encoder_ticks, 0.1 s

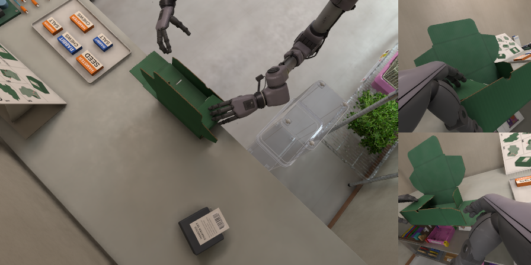R joints -20 21 128 58 -52 26, 397 -170 914, 4 82 -56, 100 -3 3, 96, tips 15 -16 121, 26 105 125, 5 106 126, -16 106 122, -39 100 104. L joints -6 2 118 44 -51 -23, 505 142 918, 39 -49 -78, -80 24 -55, 91, tips 15 7 124, 25 -100 125, 5 -99 126, -16 -105 121, -39 -98 105. Torso joints 477. Base. Camera 975 252 1961, -31 -10 -95, -64 76 13
1826,2292,3500,2708,1460,2348,96,15,-16,121,26,105,125,5,106,126,-16,106,122,-39,100,104,1984,2066,3395,2548,1465,1791,91,15,7,124,25,-100,125,5,-99,126,-16,-105,121,-39,-98,105,477,0,0,2048

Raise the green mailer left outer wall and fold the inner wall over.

1806,2193,3524,2652,1416,2307,96,15,-14,123,26,105,125,5,105,126,-16,105,122,-39,102,104,1982,2063,3383,2532,1440,1818,91,15,7,124,25,-100,125,5,-99,126,-13,-69,122,-39,-98,105,476,0,0,2048
